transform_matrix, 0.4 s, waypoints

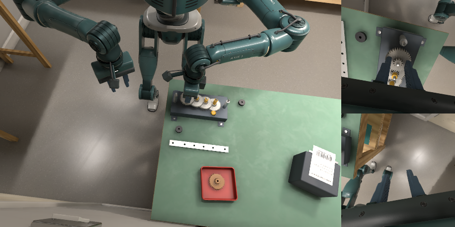R 460 -172 161, 1 0 -100, 48 -88 1, 37. L 445 69 90, 1 0 -100, -100 9 -1, 29. Base. Camera 820 -14 735, -42 3 -91, -3 100 5
right matrix: 0.878 0.478 0.009 0.460 0.478 -0.878 -0.003 -0.172 0.006 0.007 -1.000 0.161; gripper: 0.037
left matrix: -0.086 -0.996 0.006 0.445 -0.996 0.086 0.000 0.069 -0.001 -0.006 -1.000 0.090; gripper: 0.029
base: 0.000 0.000 0.000

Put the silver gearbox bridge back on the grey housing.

right matrix: 0.878 0.478 0.009 0.460 0.478 -0.878 -0.003 -0.172 0.007 0.007 -1.000 0.161
left matrix: -0.080 -0.997 0.006 0.483 -0.997 0.080 0.004 0.080 -0.004 -0.006 -1.000 0.109; gripper: 0.036
